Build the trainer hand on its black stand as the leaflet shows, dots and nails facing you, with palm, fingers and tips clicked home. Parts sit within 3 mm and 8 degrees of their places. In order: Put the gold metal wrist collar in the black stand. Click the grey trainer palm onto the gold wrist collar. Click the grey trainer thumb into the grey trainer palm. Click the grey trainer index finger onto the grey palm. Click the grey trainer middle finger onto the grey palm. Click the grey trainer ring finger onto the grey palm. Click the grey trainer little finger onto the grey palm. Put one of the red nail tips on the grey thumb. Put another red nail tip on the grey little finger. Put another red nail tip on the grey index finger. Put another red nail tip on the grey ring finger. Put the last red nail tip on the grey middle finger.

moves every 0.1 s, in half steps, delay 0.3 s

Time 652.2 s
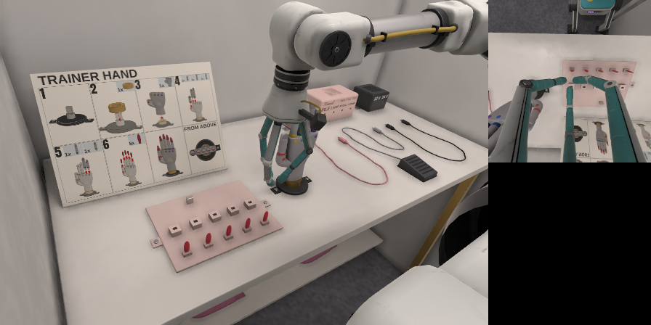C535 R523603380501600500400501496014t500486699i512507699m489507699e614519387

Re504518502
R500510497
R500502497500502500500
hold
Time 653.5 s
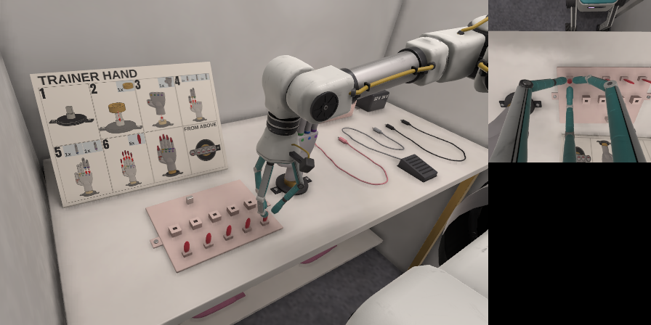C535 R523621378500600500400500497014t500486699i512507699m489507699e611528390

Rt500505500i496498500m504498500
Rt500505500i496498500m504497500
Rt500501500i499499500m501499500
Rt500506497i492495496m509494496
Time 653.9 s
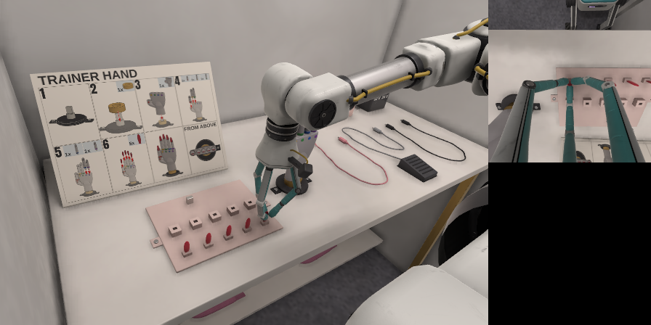C535 R523623379500600500400500497005t500492699i508505699m493505699e611530390

Rt500512494i484491492m516490492
Rt500516493i480489490m521488489
hold
Rm520488490
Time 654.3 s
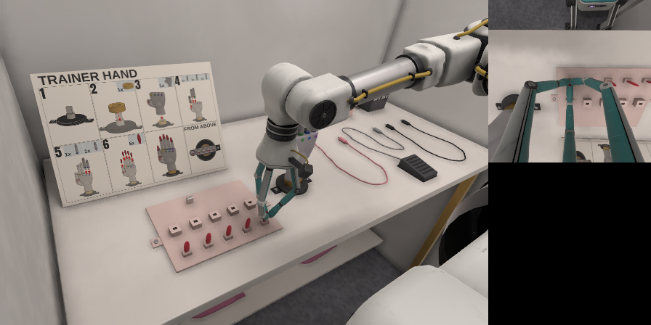C535 R523623378500600500400500497000t500494699i506503699m494504700e611530390

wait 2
R498488497
R499478498
R499456498
R502438503
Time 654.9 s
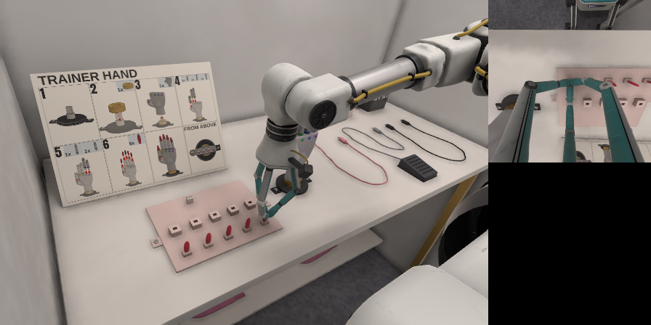C535 R523624378500600500400500497000t500495698i505503699m494504699e611530390

R509414523500498500500
R520398548
R528388569e546464474
R532386578500498500500e543464474
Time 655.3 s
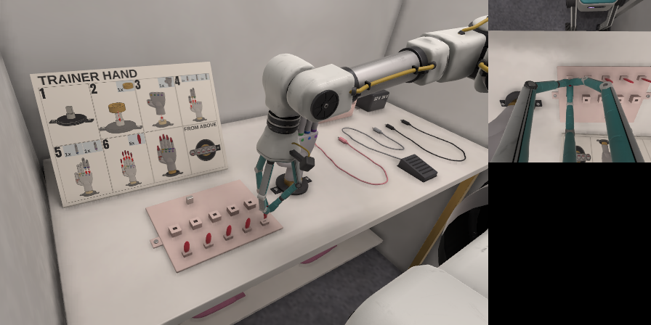C535 R523618379500600500400500497000t500495698i505503699m494504699e612528390

R534386584e535470477
R534388584500496500500t500514494i481491491m520487489e528474480
R530396582
R525410576
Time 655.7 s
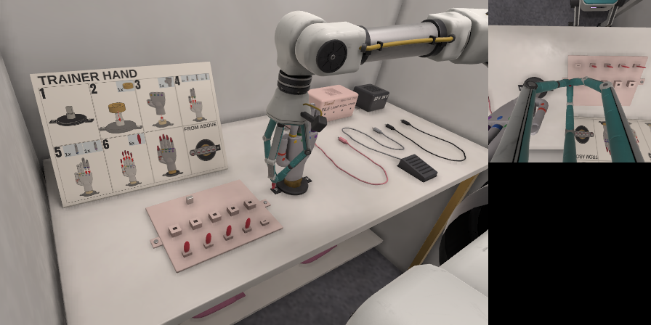C535 R526602389500600500400500497000t500495698i505503699m494504699e618522386

R512446565500498497500
R501478553
R495498534
hold
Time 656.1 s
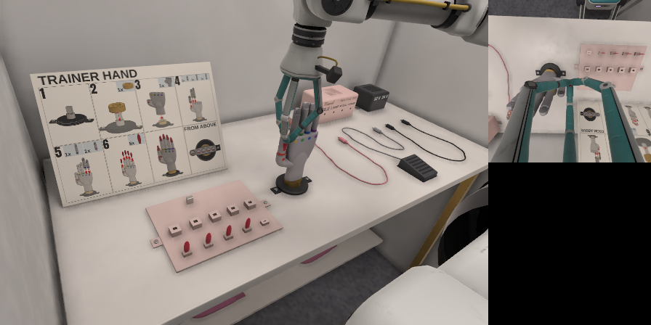C535 R531585402499600500400499495000t500496698i505503698m494504699e622518383

hold
R499498498503500500500
hold
hold
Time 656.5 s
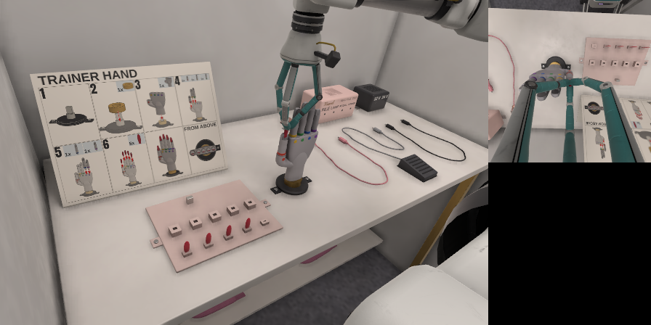C535 R532583409500600499400500494000t500496698i505503698m494504699e619517384

hold
R499500498498502501500
R500502500495504504500t500513495i480492491m520487490
hold
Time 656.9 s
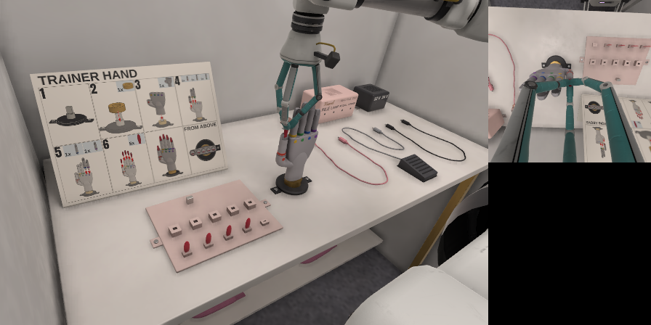C535 R532583410500600500400500494000t500496698i505503698m494504699e619518384

R500502500
R499502498
R499504498
R500508497
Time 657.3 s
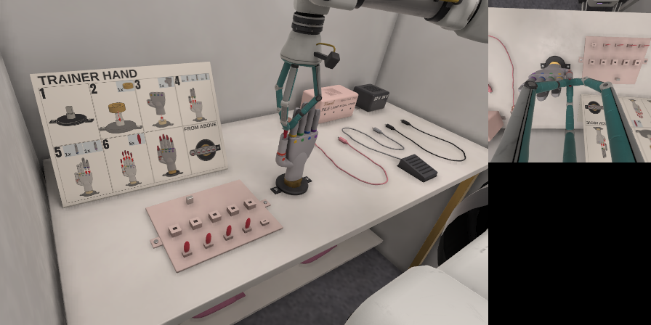C535 R531583410499600498400499496000t500496698i505503698m494504699e620518384

R500510497
R500514497
R499516498
R499518498
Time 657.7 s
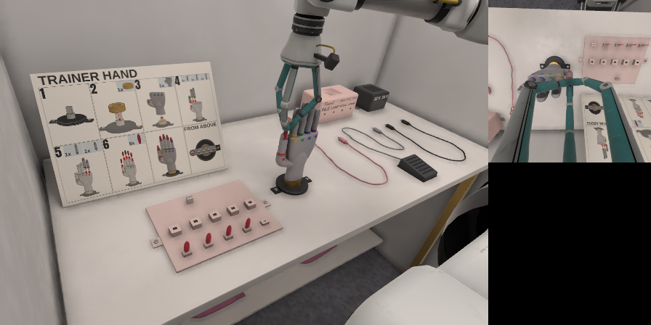C535 R531584410498600498400498496000t500496698i505503698m494504699e620519384

R499520498
R499522498
R499520498
R499512498t500514495i482489492m520489491
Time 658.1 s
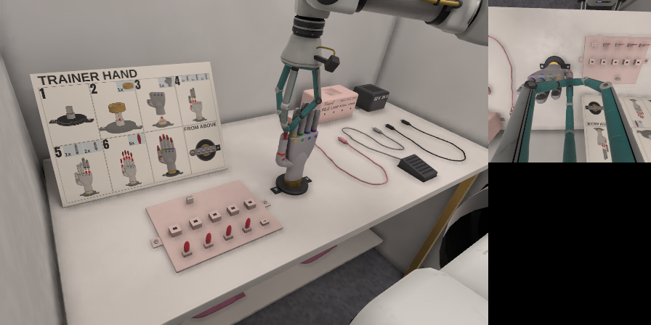C535 R532585410498600499400498496000t500496698i505503698m494504699e620519384

R499504498
R499496498
hold
hold
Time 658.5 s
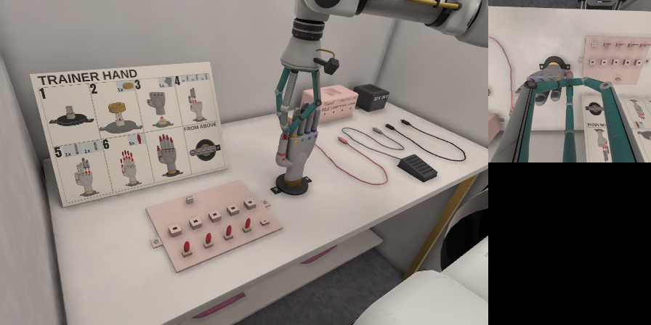C535 R532586410498600498400498496000t500495698i505503698m494504699e620520384

hold
hold
Rt500515494i481490491m519488491
hold
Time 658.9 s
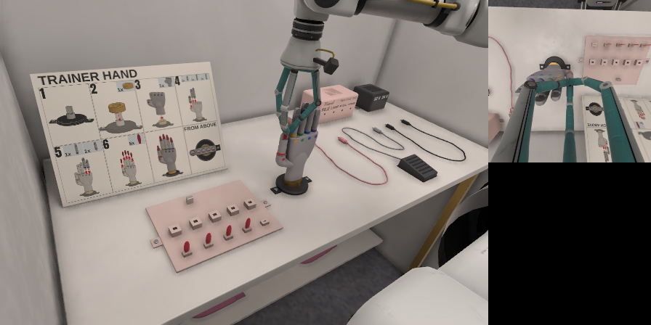C535 R532586410498600498400498496000t500495698i505502698m494504699e620520384

hold
Rt500507497i490495496m510494496
Rt500499500i500500501m501500500
Ri501500500m499500500
Rt500499500i501501500m499501500
Rt500499500i501501500m498501500
Rt500498500i502502500m498501500
Rt500496500i503503500m497502500
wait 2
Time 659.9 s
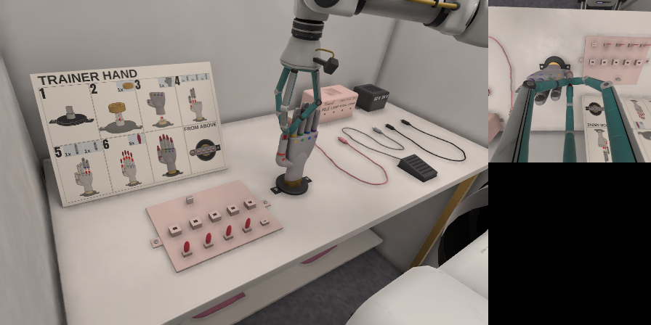C535 R532586410498600498400498496003t500493699i507503699m492505699e620520384

Rt500498500i501501500m499500500
Ri501501500m499500500
Rt500498501i501501500
Ri501500500
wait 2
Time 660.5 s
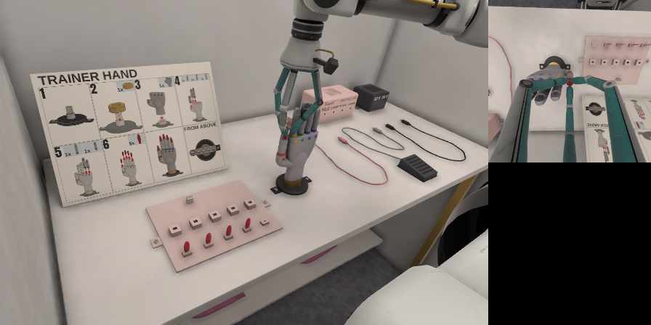C535 R532586410498600498400498496014t500486699i511507699m489507699e620520384

R499476496e498486497
R497458492
R487458475
R476478453
R463512425
R453542404500500497500
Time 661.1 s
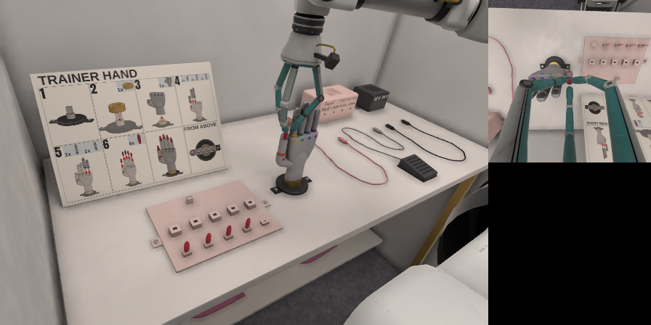C535 R531583410498600498400498496014t500486700i511506699m489507699e620518384

R447566393
R446582391502502499500e458506518
R447594395
R451598402
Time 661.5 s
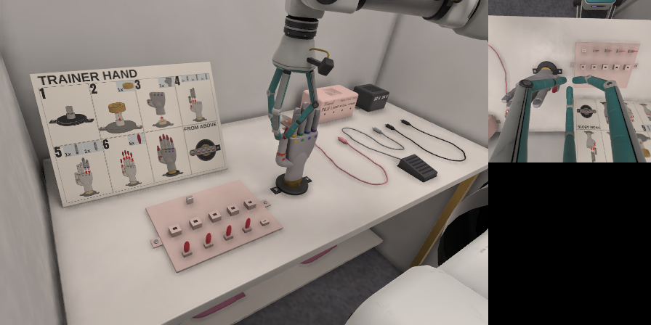C535 R525585398499600499400499496014t500486700i511506699m489507699e617516385

R455606407500500500500
R459608416
R469602436501500502500e451540521
R482586458501500502500e469538515
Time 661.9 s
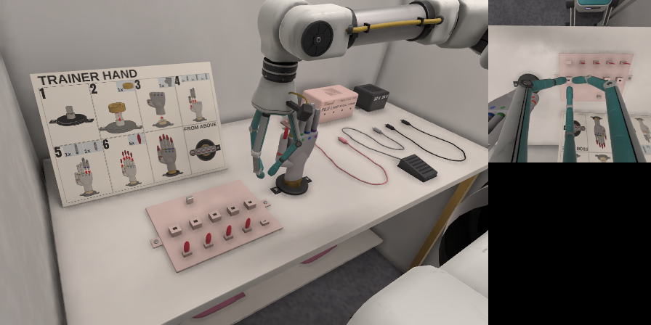C535 R517600382500600500400500497014t500486700i512506699m489507699e609517388

R492556479e486526508
R497528490
hold
hold
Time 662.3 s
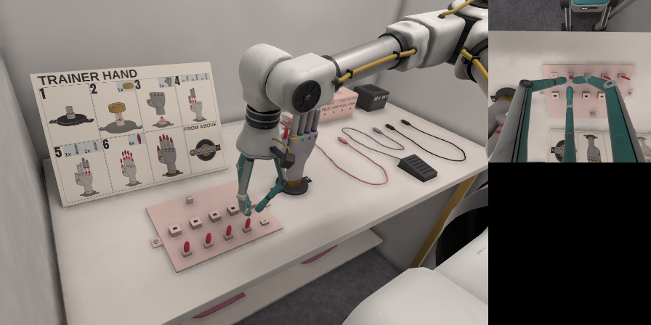C535 R513617373501600500400501497014t500486700i512506699m489507699e600523392

hold
hold
hold
R498506497
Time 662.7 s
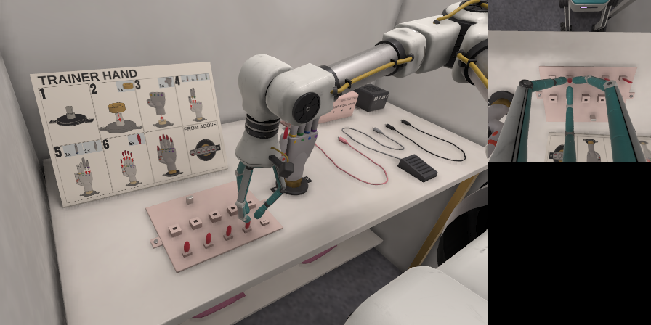C535 R512619372500600500400500497014t500486700i512506699m489507699e599525392

R498514497
R498522497
R499522498t500503500i498499500m502499500
R499518498t500505500i496498500m504498500
R499512498t500505500m504498500
Rt500505500i496498500m504497500
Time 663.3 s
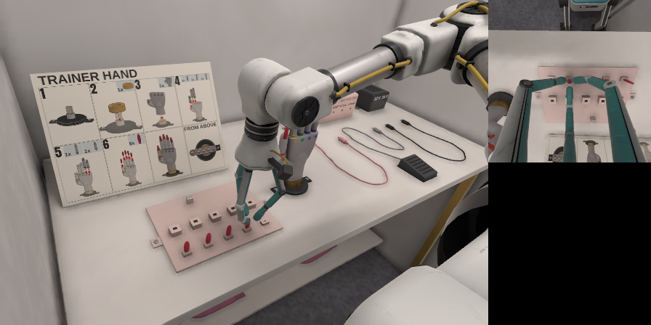C535 R512621372500600500400500497014t500486700i512506699m489507699e599526393

Rt500505500i497498500m504497500
Rt500501500i497498501m500499500
Rt500502499i499500500m501499499
Rt500508497i493496497m509495496
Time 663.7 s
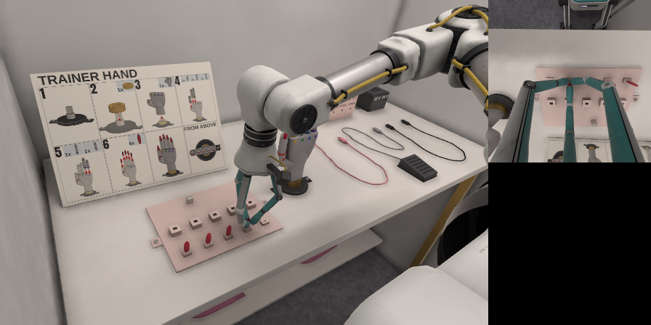C535 R512624372500600500400500497004t500492700i507504699m493505700e598527393

Rt500514495i486492493m517490493
Rt500512495
hold
R500498497i486492494m516490493
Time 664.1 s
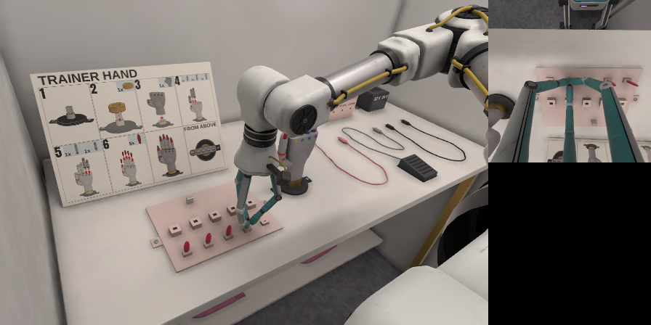C535 R512624372500600500400500497001t500494699i506503700m493504699e598527393

hold
Rt500511496i485492493m517489492
hold
Rt500512496
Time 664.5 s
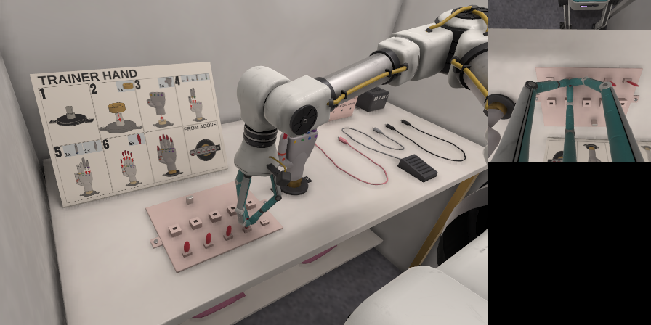C535 R512624372500600500400500497000t500495699i505503699m494504699e598527393

Ri484492493m518489492
R499492498t500513495i484492492m518488491
R499484498i483491492m519488491
R500466497
R503446500m520487491
R517422510
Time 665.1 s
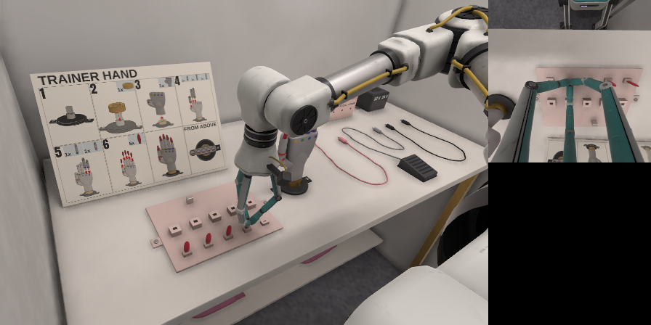C535 R512624372500600500400500497000t500495699i505503699m494504699e598527393

R538402525t500514494i482491491m520487490
R559390541i481491491e587460467
R572388552t500515494m521486489
R579388559
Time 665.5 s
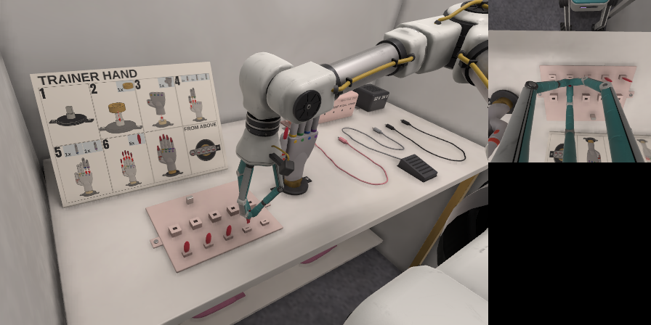C535 R513617373500600500400500497000t500495699i505503699m494504699e600524392

R580390560499498498500
R581390565
R581392568
R578396574e561496466
